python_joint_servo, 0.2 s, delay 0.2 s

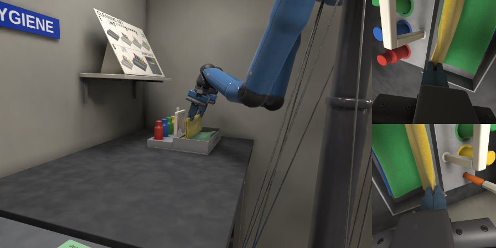R joints 17 0 117 6 -99 -106, 475 -313 148, 32 1 -95, 95 1 32, 4. L joints -47 21 90 -14 -97 -46, 475 -128 149, 32 1 -95, -95 -1 -32, 4. Torso joints 747. Base. Camera 149 983 312, 29 -94 -17, -95 -31 4
right.servo_j([0.300, 0.002, 2.041, 0.106, -1.728, -1.847])
right.gripper.move(0.004)
left.servo_j([-0.819, 0.359, 1.570, -0.244, -1.701, -0.798])
left.gripper.move(0.004)
torso.move(0.747)
base.move(0.000, 0.000, 0.000)

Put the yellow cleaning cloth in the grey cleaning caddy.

right.servo_j([0.305, -0.045, 2.017, 0.080, -1.731, -1.856])
right.gripper.move(0.000)
left.servo_j([-0.835, 0.325, 1.549, -0.193, -1.702, -0.763])
left.gripper.move(0.000)
